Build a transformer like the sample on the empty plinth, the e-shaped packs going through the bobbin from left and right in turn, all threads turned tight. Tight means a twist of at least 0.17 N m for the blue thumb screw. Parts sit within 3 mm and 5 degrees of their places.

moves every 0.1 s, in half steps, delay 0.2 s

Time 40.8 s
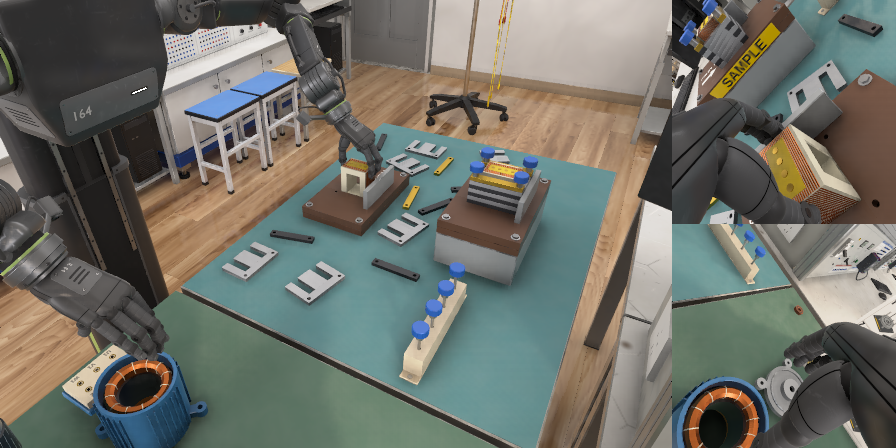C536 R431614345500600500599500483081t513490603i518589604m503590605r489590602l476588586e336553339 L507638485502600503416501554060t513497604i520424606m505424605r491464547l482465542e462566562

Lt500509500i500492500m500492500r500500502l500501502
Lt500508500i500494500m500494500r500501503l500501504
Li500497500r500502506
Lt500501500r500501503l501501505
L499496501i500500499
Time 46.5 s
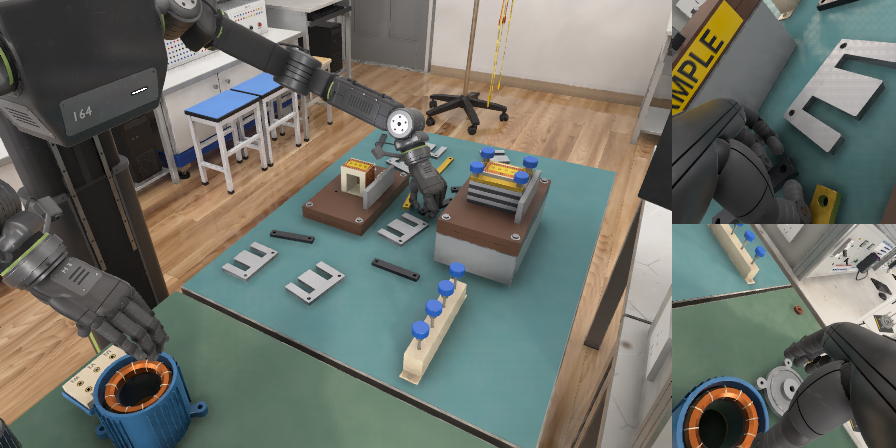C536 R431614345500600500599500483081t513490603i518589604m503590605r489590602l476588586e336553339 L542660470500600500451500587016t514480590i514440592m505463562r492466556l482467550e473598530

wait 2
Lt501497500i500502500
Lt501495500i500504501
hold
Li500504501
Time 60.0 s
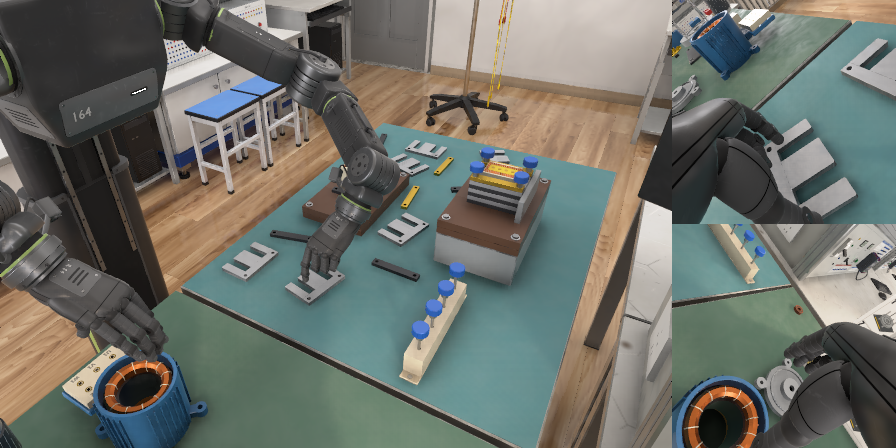C536 R431614345500600500599500483081t513490603i518589604m503590605r489590602l476588586e336553339 L487651416488599511568500573046t513501604i513421605m505464563r492466556l482467550e484590493

L499500501
hold
L499502501
L500510503
L500518503
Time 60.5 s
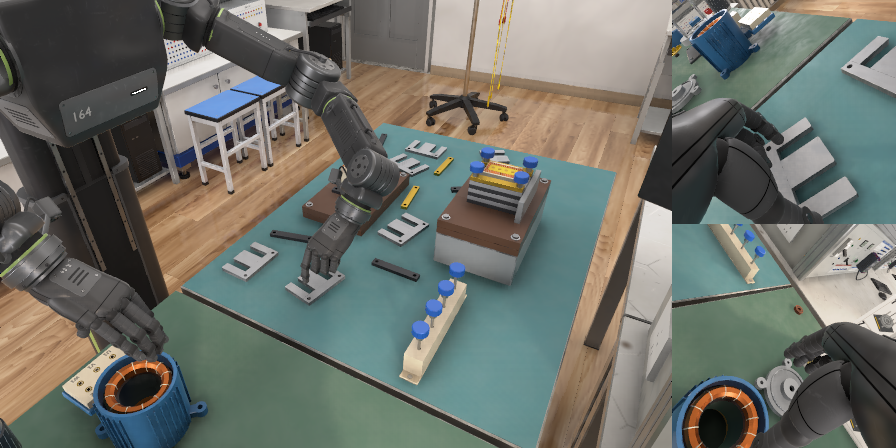C536 R431614345500600500599500483081t513490603i518589604m503590605r489590602l476588586e336553339 L487651416488599511568500573046t513501604i513421605m505464563r492466556l482467550e484590493

L500526503
L499528504
L499526504
L500518503
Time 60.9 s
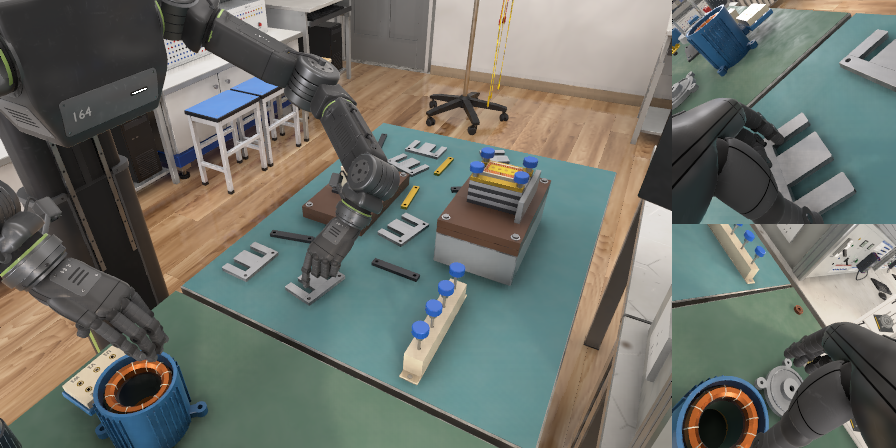C536 R431614345500600500599500483081t513490603i518589604m503590605r489590602l476588586e336553339 L488654416488599511568500573046t513501604i513421605m505464563r492466556l482467550e483591492

hold
L499502501499502499500
hold
hold
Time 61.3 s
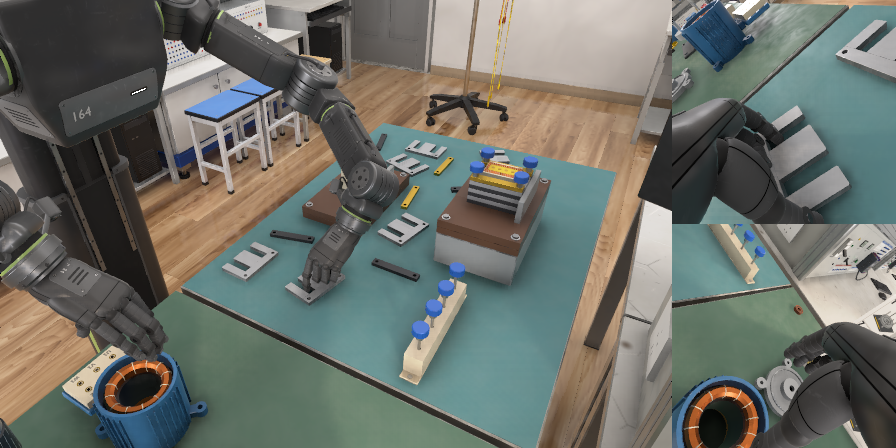C536 R431614345500600500599500483081t513490603i518589604m503590605r489590602l476588586e336553339 L488657416488599511568500573046t513501604i513421605m505464563r492466556l482467550e482593491

hold
Lt499496500i500505500
Lt499495500i500506500
Lt499494500i500506500
Lt499494500i500507500
Li500502500
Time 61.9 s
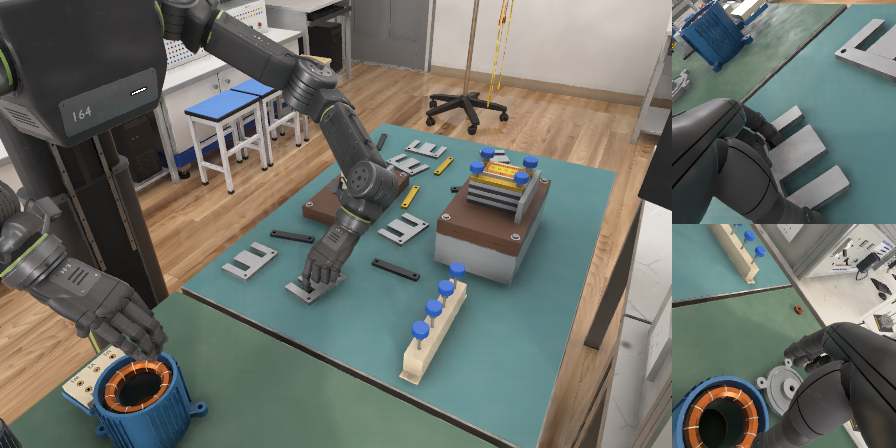C536 R431614345500600500599500483081t513490603i518589604m503590605r489590602l476588586e336553339 L488657416489599511569500573044t513500604i512424605m505464563r492466556l482467550e482593491

Lt499497500
Lt500488501i501512501m500500499r500500499l500500499
Lt501474499i502526498m500500497r500500497l500500498
Lt502461494i504538492l501500498
Lt502461493i504538491m500500497l501500498
Lm500500497r500500498l501499498
Lr500500498
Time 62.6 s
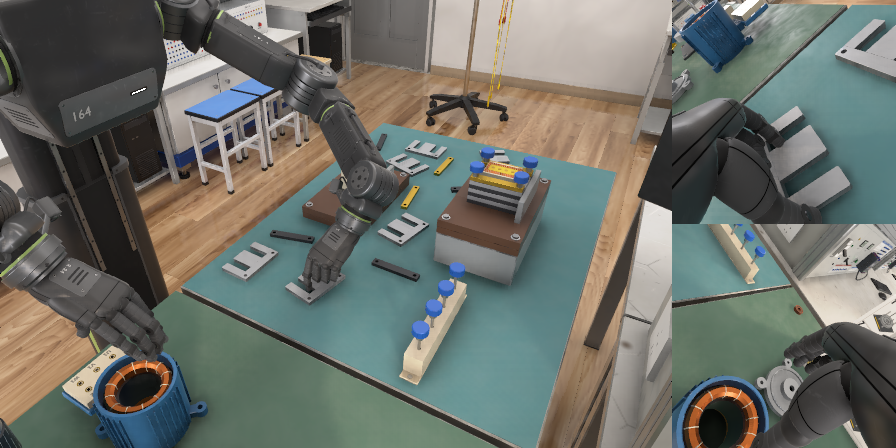C536 R431614345500600500599500483081t513490603i518589604m503590605r489590602l476588586e336553339 L488657416489599511569500573039t513497605i513427605m505463560r492466553l482467548e482593491

Lm500500497r500500498l500500498
L499496501
L499488501t503462492m500500497r500500498l500500498
L499478501
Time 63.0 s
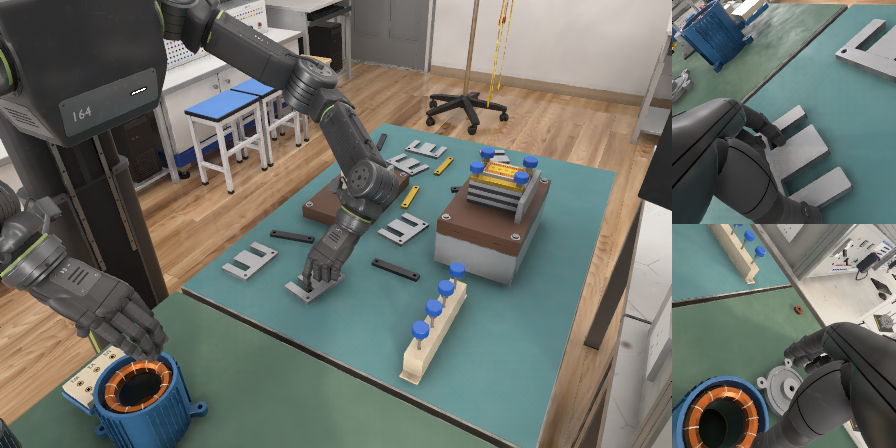C536 R431614345500600500599500483081t513490603i518589604m503590605r489590602l476588586e336553339 L488657416489599511569500573039t513497605i515427606m505463557r492466551l482466546e482593491

L499468504m500500498r500500498l500500498
L500464511500496500500
L503464520500490500500
L507466535499482501500t505462492m500499499r499499499l500499499
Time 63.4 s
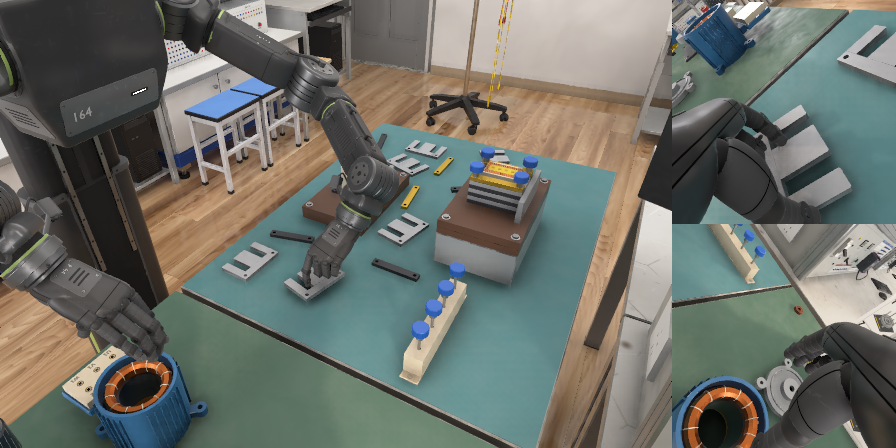C536 R431614345500600500599500483081t513490603i518589604m503590605r489590602l476588586e336553339 L488654416489599511569500573039t513497605i515427606m505463554r492466549l482466544e483592492

L514466554499472501500
L519464579499458501500e508476610
L525456599500448500500e502466633
L528450613500440500500r500499499l500499500e492456648
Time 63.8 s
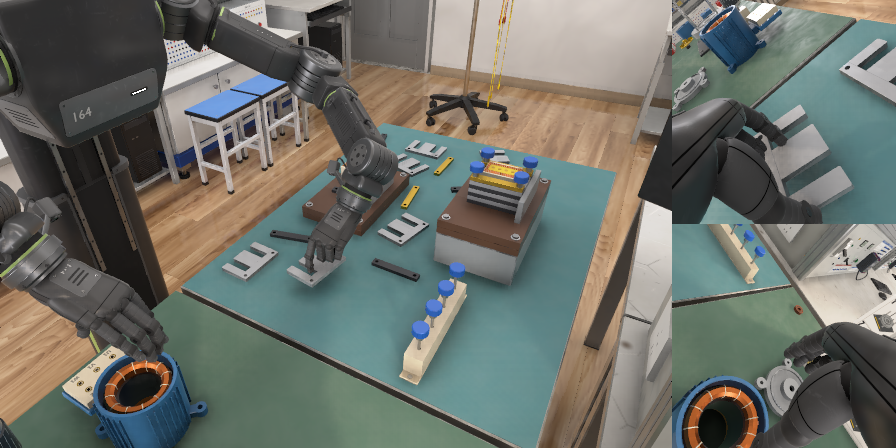C536 R431614344500600500599500483081t513490603i518589604m503590605r489590602l476588586e336553339 L489649422488599509561500579039t514497605i515427606m505462553r491466548l482466543e484590500

L527446622499434501500e479450653
L529446626500432503500e468444650
L529446626500432503500e458436643
L529446626500432503500
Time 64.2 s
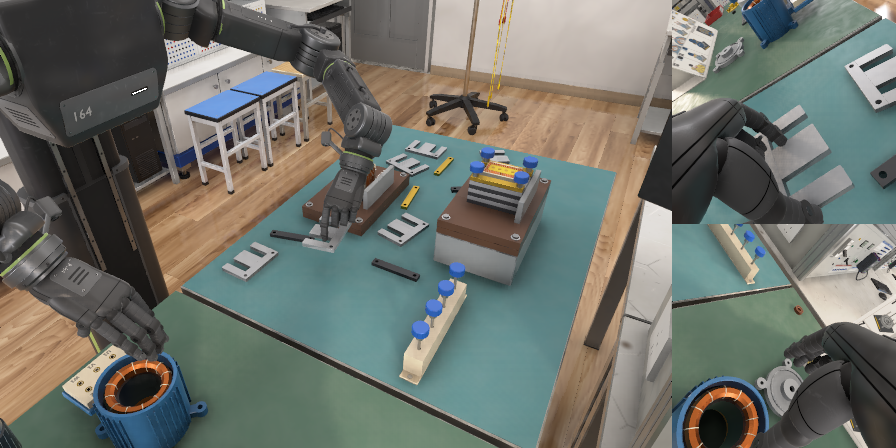C536 R431614345500600500599500483081t513490603i518589604m503590605r489590602l476588586e336553339 L494642439486599505532500595039t515497605i515427606m505462553r491465547l482465543e484584522

L527446622499434501500
L526450612500438500500
L523458598500446500500
L518468578501458501500
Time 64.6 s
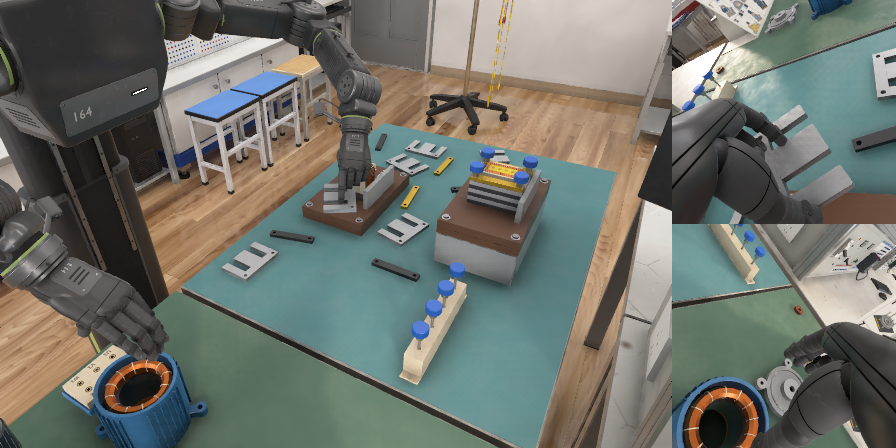C536 R431614345500600500599500483081t513490603i518589604m503590605r489590602l476588586e336553339 L499634458485599499495500600039t515497605i515427606m505462553r491465547l482465543e477574545

L514480562501466501500t504462492r500499500
L514486559500468500500
L515492567500464500500
L518496586500456500500
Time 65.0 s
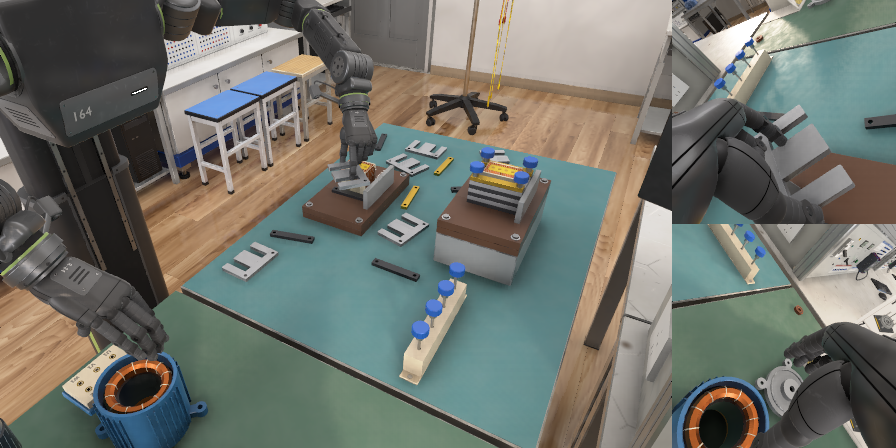C536 R431614345500600500599500483081t513490603i518589604m503590605r489590602l476588586e336553339 L502629471485599496471500596039t515497605i515427606m505462553r491464547l482465543e469565556

L521498601500446500500
L523498609500442500500
L525498608500442500500
L521498595500450500500
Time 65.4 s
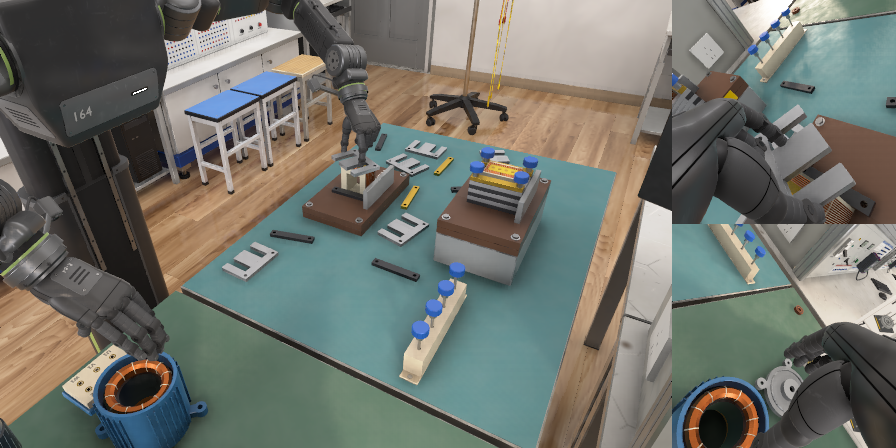C536 R432614345500600500599500483081t513490603i518589604m503590605r489590602l476588586e336553339 L505629484487599492448500585039t516497605i515427606m505462553r492464547l482465543e462558563

L516500576500458500500
L512504558500466500500
L510514547500474500500
L507530541500478500500
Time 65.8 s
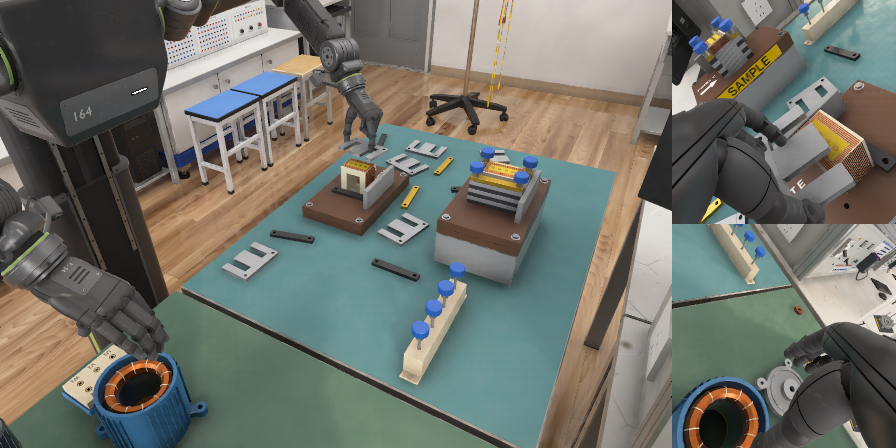C536 R432614345500600500599500483081t513490603i518589604m503590605r489590602l476588586e336553339 L509629498489599488427500568039t516497605i515427606m505462553r492464547l482465543e454550568

L505546534501482499500
L505556528501484499500
L504560518500486500500
L501560504500488500500
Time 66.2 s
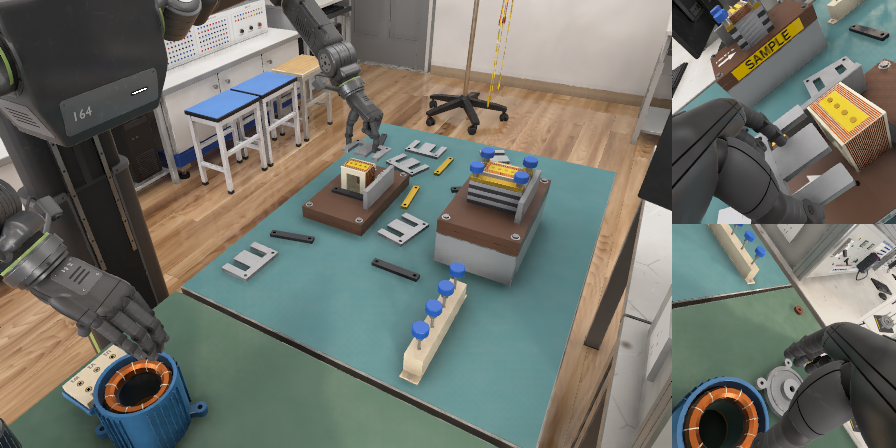C536 R432614345500600500599500483081t513490603i518589604m503590605r489590602l476588586e336553339 L511634504491599487419500559039t516497605i515427606m505462553r492464547l482465543e453549568

L500554492
L499544484
L497530483
L496516487
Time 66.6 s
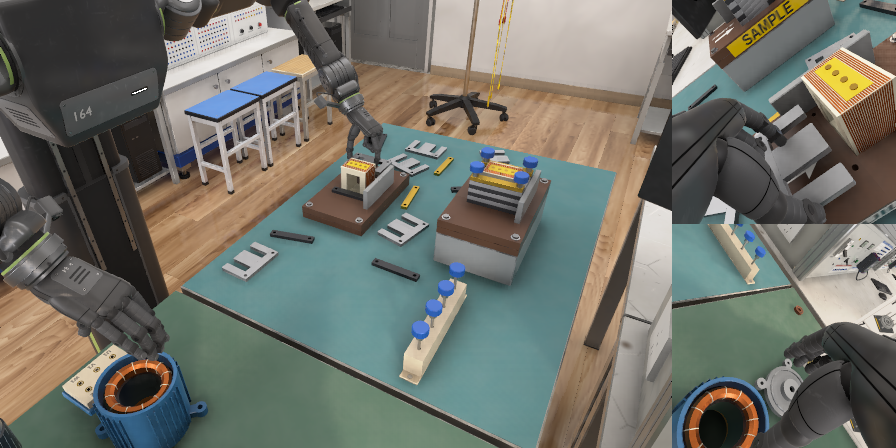C536 R432614345500600500599500483081t513490603i518589604m503590605r489590602l476588586e336553339 L511644505491599487416500554039t517497605i515427606m505462553r492464547l482465543e456553567

L497506494500498497500
hold
Lt501462492
hold
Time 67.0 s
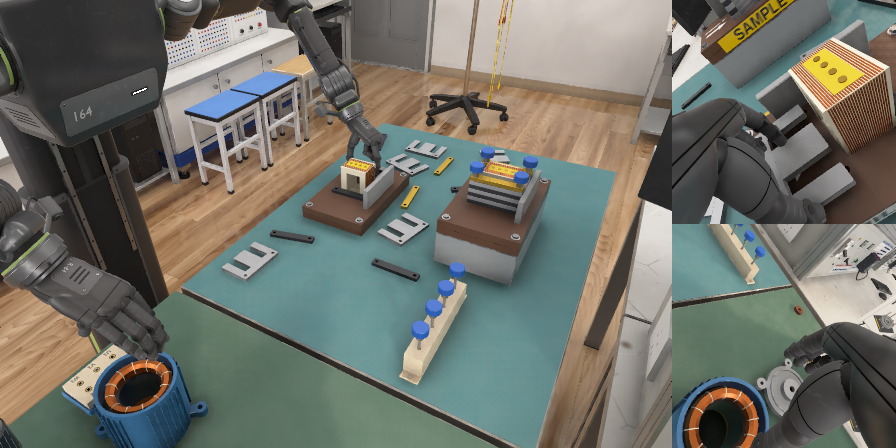C536 R432614345500600500599500483081t513490603i518589604m503590605r489590602l476588586e336553339 L511647503492599487415500553039t517497605i515427606m505462553r492464547l482465543e458556566

hold
L504498496501502499500
L509500492
L509502489501504499500
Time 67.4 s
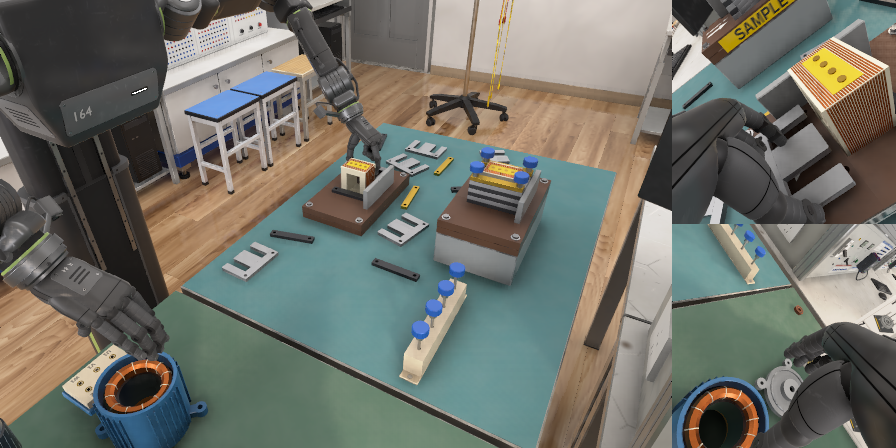C536 R432614345500600500599500483081t513490603i518589604m503590605r489590602l476588586e336553339 L511648503492599487415500553039t516497605i515427606m505462553r492464547l482465543e458556565

L504502487
L497500486501502499500
L492498483
L489498480
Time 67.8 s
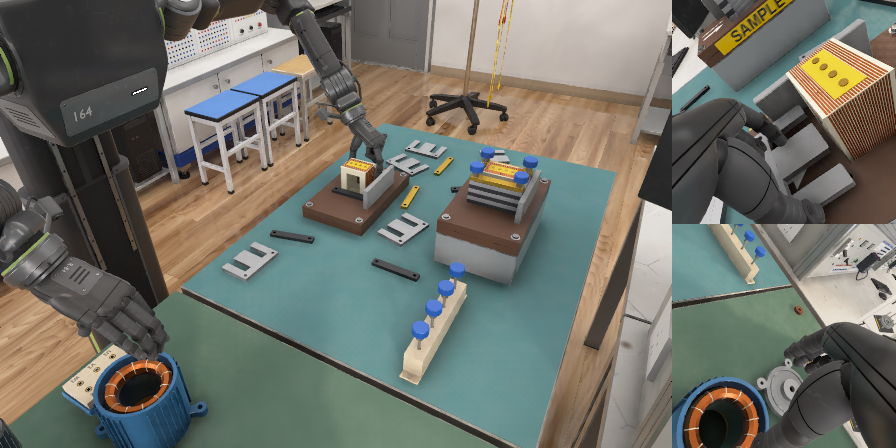C536 R432614345500600500599500483081t513490603i518589604m503590605r489590602l476588586e336553339 L513648501492599488416500554039t516497605i515427606m505462553r492464547l482465543e459558565

L485498479
L485500479
L485502476
L486502480
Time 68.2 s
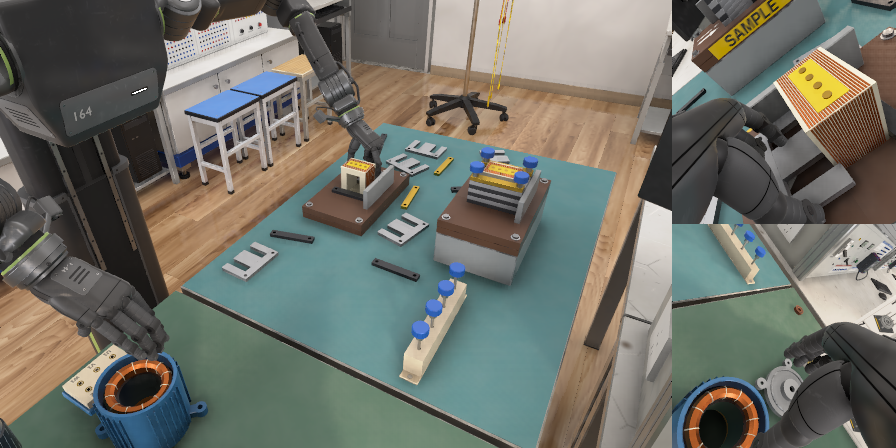C536 R431614345500600500599500483081t513490603i518589604m503590605r489590602l476588586e336553339 L511648498493599488416500554039t516497605i515427606m505462553r492464547l482465543e460559564

L489502483
L492500489
hold
hold
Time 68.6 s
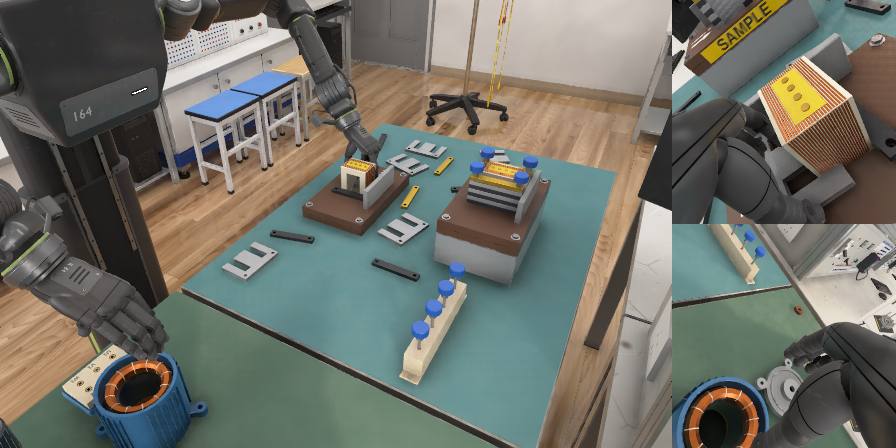C536 R432614345500600500599500483081t513490603i518589604m503590605r489590602l476588586e336553339 L509649495493599488416500554039t516497605i515427606m505462553r492464547l482465543e461560563

L497498500
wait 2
L497498500500500500500t500480499i500520498
Lt500501500i500501500
Li500499500
Lt500501500i500499500
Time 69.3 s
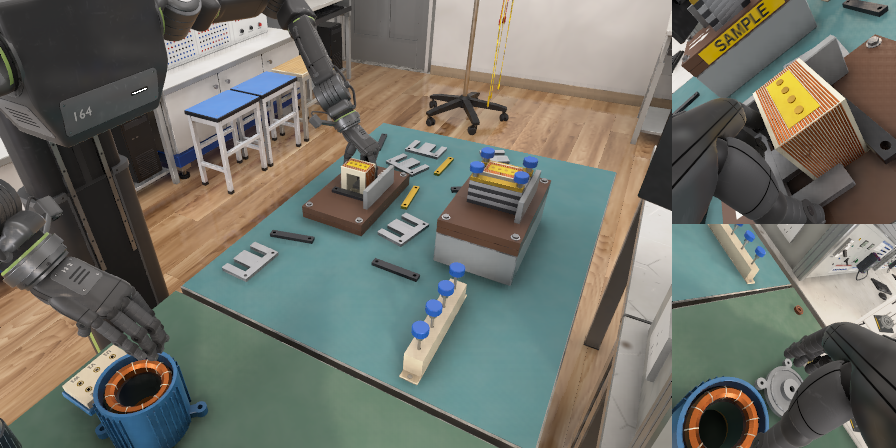C536 R432614345500600500599500483081t513490603i518589604m503590605r489590602l476588586e336553339 L509649495493599488416500554040t516497605i515427606m505462553r492464547l482465543e461560563

Lt500501500i500498500
Lt501502500i501498500
L499500501t499503500i500496500m500501504r500502502l500502502
Lt498501500i499497500m500501506r500503503l500501502
L499496501499498501500t497500500i498498500m500501506r500501505l501502505
L500488503496496504500t498499500m500500505r500500504l500500503
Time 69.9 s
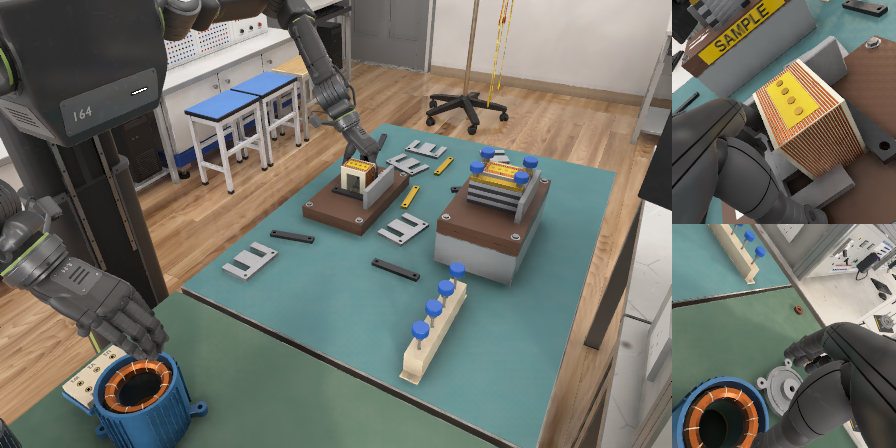C536 R431614345500600500599500483081t513490603i518589604m503590605r489590602l476588586e336553339 L509649495493599488416500554046t516502605i515422606m505463554r492464548l482465543e461560563

L501480504494496503500m500500504r500500503l500500502
L504476507494498503500r500501502l500500501
L513478513r500500502l500500501
L522484523r500500502l500500501
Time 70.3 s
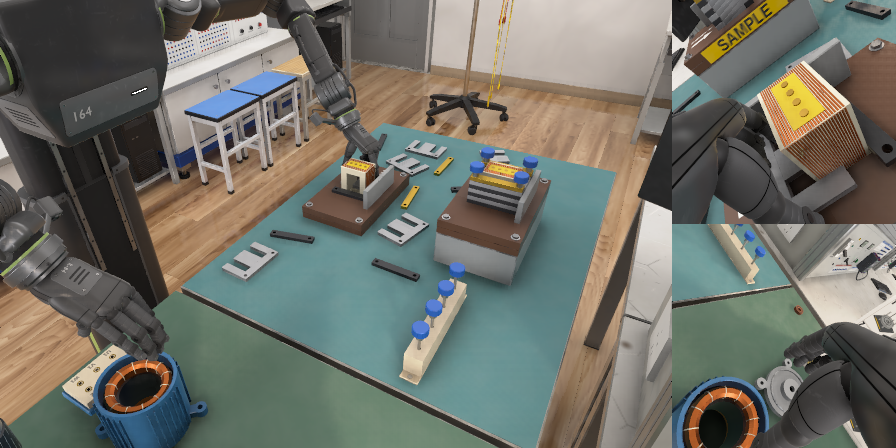C536 R432614345500600500599500483081t513490603i518589604m503590605r489590602l476588586e336553339 L509648495491599486415500553047t513502605i513420606m505464561r492466553l481466547e461559564

L534494531l500500501
L537502537
L532508533l501501502
L522514526
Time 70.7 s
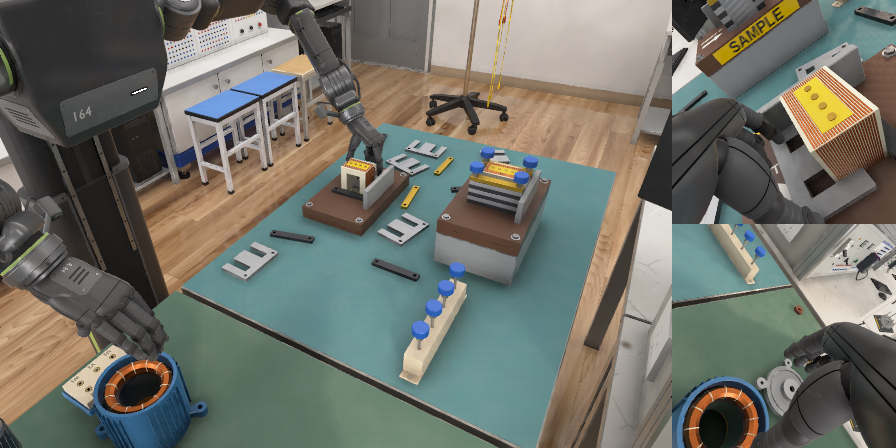C536 R431614345500600500599500483081t513490603i518589604m503590605r489590602l476588586e336553339 L512645498491598485415500553047t513501605i513420606m505464562r492466555l481467549e460558564

L513516516
L503516506
L496512496
L490506487
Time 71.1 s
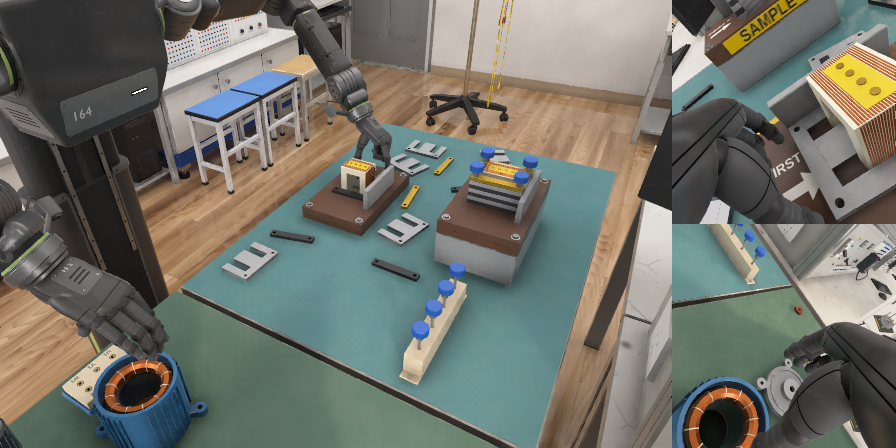C536 R432614345500600500599500483081t513490603i518589604m503590605r489590602l476588586e336553339 L517648502491598485415500553047t513501605i513420606m505464562r492467555l482467550e460559564

L487502482
L485500479
L485500476
L482498476
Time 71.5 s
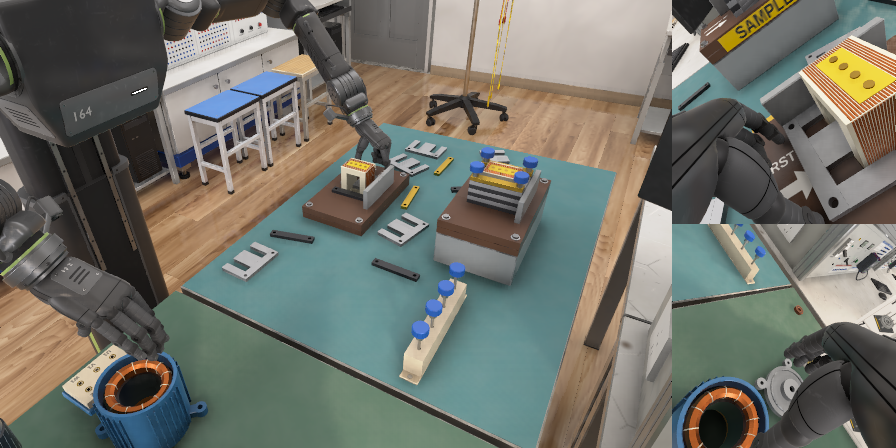C536 R432614345500600500599500483081t513490603i518589604m503590605r489590602l476588586e336553339 L516649501491598485415500553047t513501605i513420606m505464562r492467555l482468550e461560563

L485498479
L486498480
L489500486
L492500489
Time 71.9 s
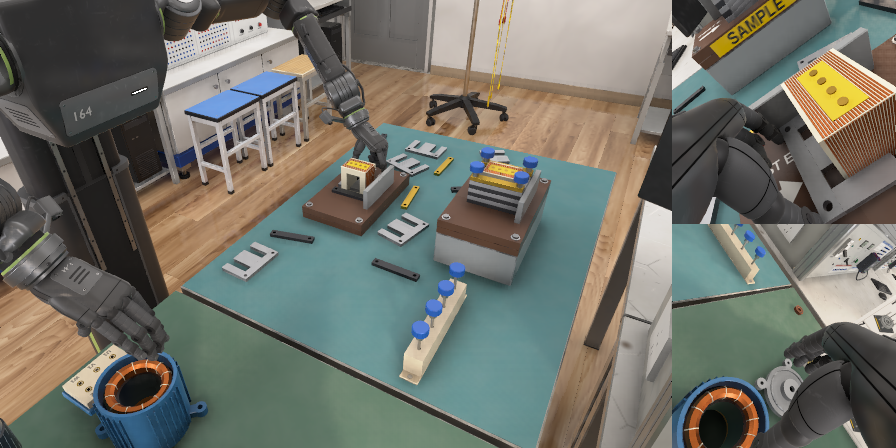C536 R432614345500600500599500483081t513490603i518589604m503590605r489590602l476588586e336553339 L514649497491598485415500553047t512501604i513420606m505464562r492467555l482468550e462560563

hold
Lt501499500
L499498501i500500499
L503496509
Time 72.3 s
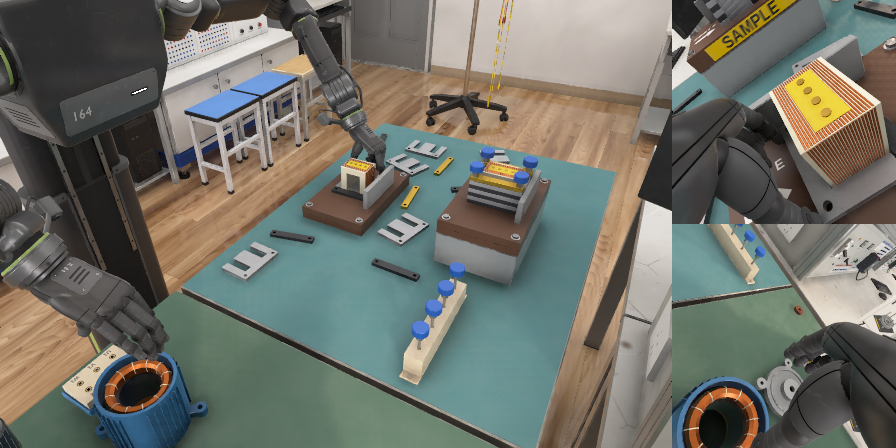C536 R432614345500600500599500483081t513490603i518589604m503590605r489590602l476588586e336553339 L512649495491598485415500553047t512501604i513420606m505464562r492467555l482468550e462561563

L506490514
L506482517
L504464518i500500501
L501444521
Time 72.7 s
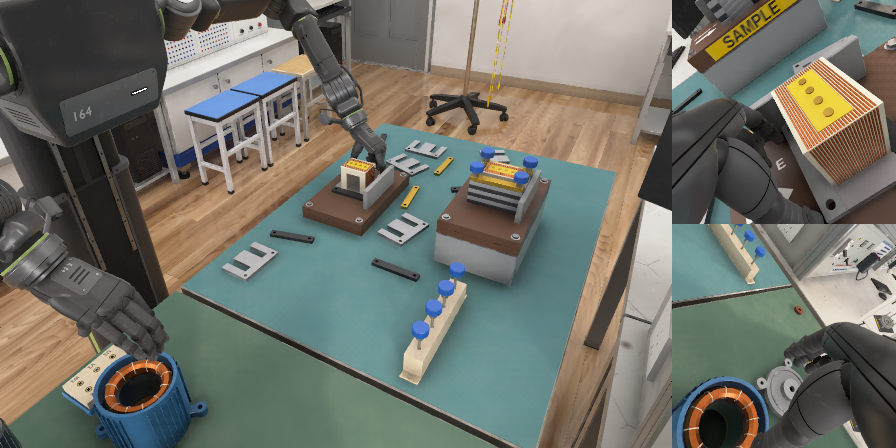C536 R432614345500600500599500483081t513490603i518589604m503590605r489590602l476588586e336553339 L513649496491598485415500553046t513501604i513421605m505464562r492467555l482468550e462561563

L498424521t499501500
L497412523e463458525
L497418520
L498434516
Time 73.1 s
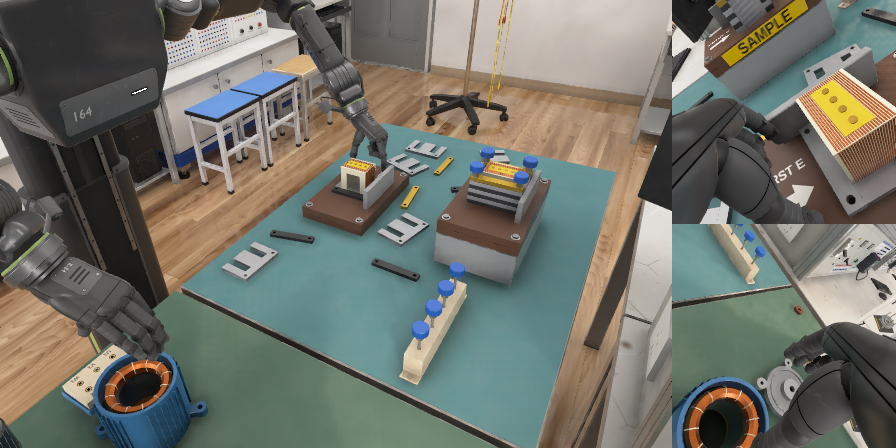C536 R432614345500600500599500483081t513490603i518589604m503590605r489590602l476588586e336553339 L514642499491598485415500553046t513501604i513420606m505464562r492467555l482468550e459556565

L497458511
hold
L497490503
hold
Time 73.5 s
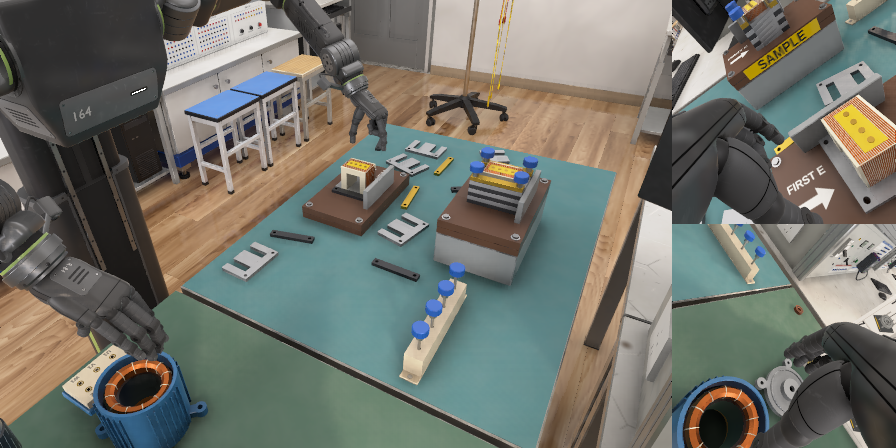C536 R431614345500600500599500483081t513490603i518589604m503590605r489590602l476588586e336553339 L514630502491598485415500553047t512502604i513421606m505464562r492467555l482468550e453551568

hold
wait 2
Ri499500500m500494500r500499500
Ri498500500m500472495r500483501l501493503
Ri496500500m501453477r501456489l503469505
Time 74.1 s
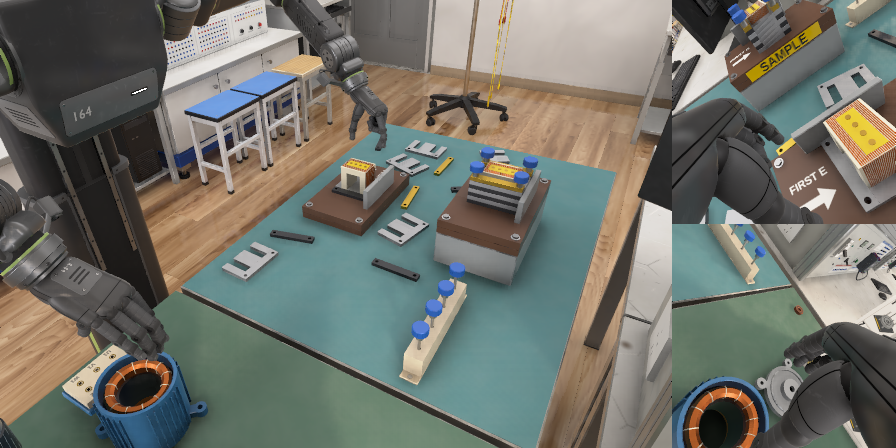C536 R431614345500600500599500483081t513490603i518589604m503590605r489590602l476588586e336553339 L513629502491598485415500553047t512502604i513421606m505464562r492467555l482468550e453550569

Ri496500500m502457464r502447464l506449488
Rm502477467r502465456l505455464
Rm501493482r501488469l505478461
Rm500498493l501497477
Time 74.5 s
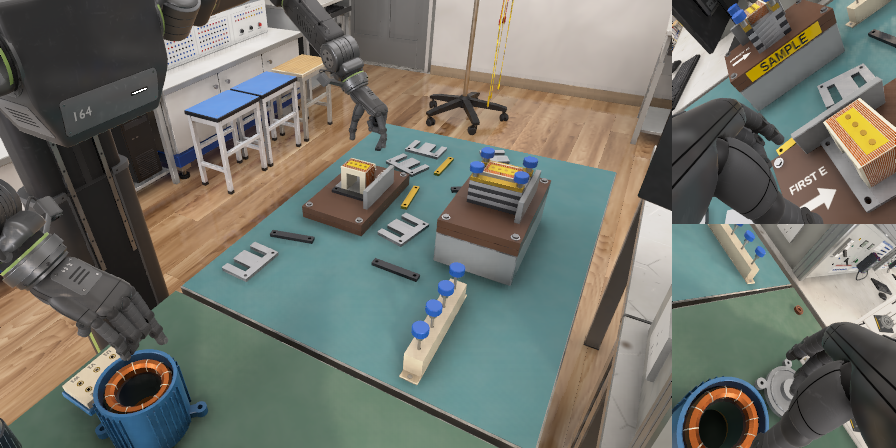C536 R431614345500600500599500483064t513490603i514589604m504543584r490545590l478554590e336553339 L514629502491598485415500553047t512502604i513421606m505464562r492467555l482468550e453550569

Rm500500495
Rr500500498l500501498 L499498499
Rl500500499 L497494489501502499500
Rr500500498l500500499 L495488475504508499500
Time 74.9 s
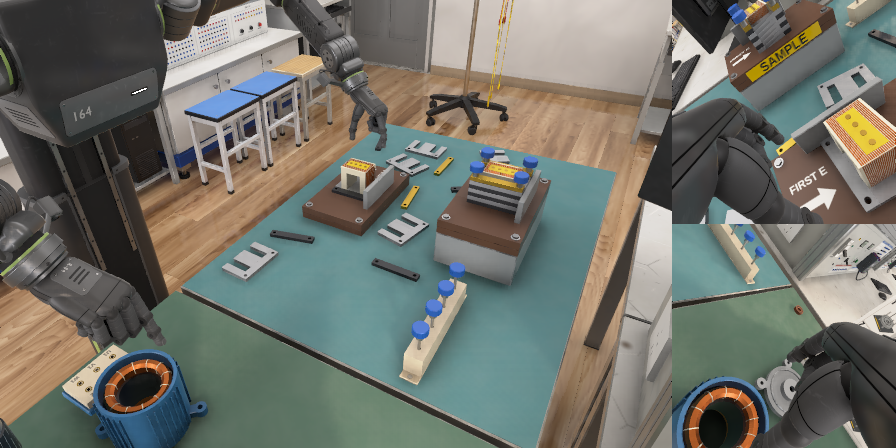C536 R431614345500600500599500483060t513489603i513588604m505536564r491533559l483533552e336553339 L514629502491598485415500553047t512502604i513421606m505464562r492467555l482468550e453550569

L490476448507516496500
Rr500500499 L485464419510526493500
L480452388513534490500
Rr500501499 L477442371514540486500
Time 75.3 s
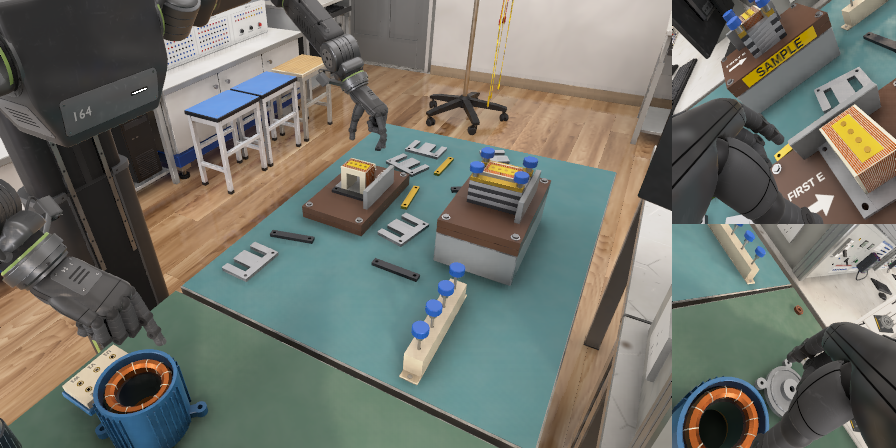C536 R431614345500600500599500483060t513489603i513588604m505537562r491533557l482533551e336553339 L513628500491599486416500555047t512502604i513421606m505464562r492467555l482468550e454551568

L475442370514542486500
L477446382511538486500
L481458409507530490500
L485470436504520493500
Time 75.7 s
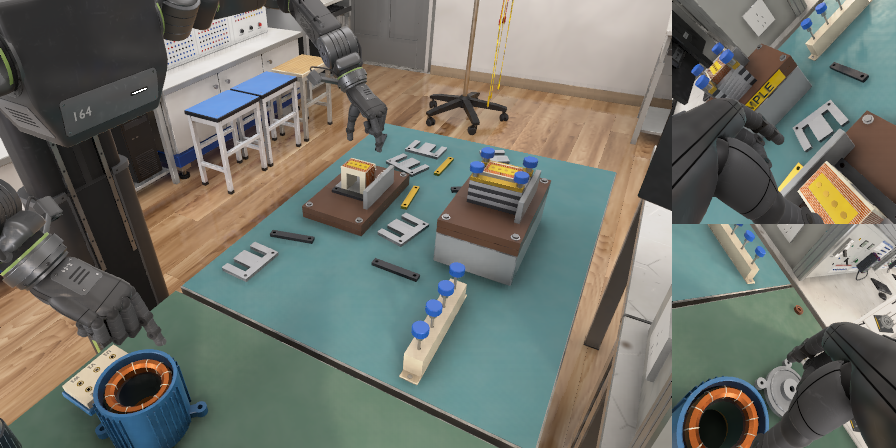C536 R432614345500600500599500483060t513489603i513588604m505537562r491534556l482533550e336553339 L510620481495600496430500571047t512502604i513421606m505464562r492467555l482468550e462557563

L490482465
L494490483501506499500
hold
hold
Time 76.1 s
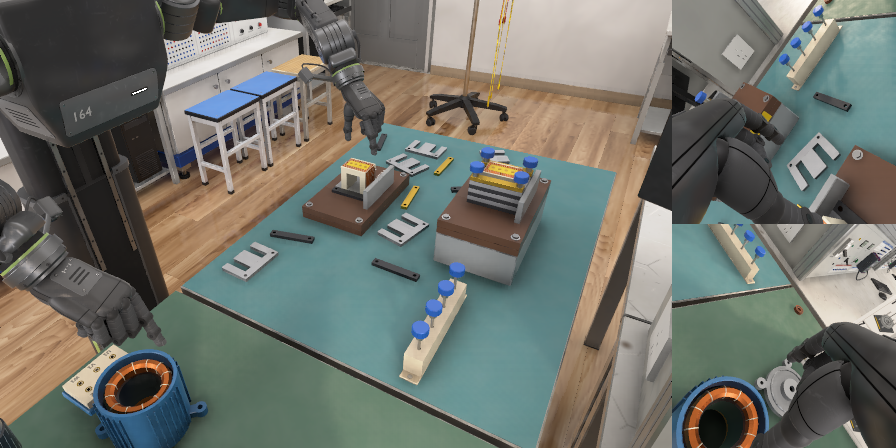C536 R431614345500600500599500483060t513489603i513588604m505537562r491534556l482533550e336553339 L508615469500600500440500580047t512502604i513421606m505464562r492467555l482468550e468561557

hold
hold
B499504500
B498510500
B496518500
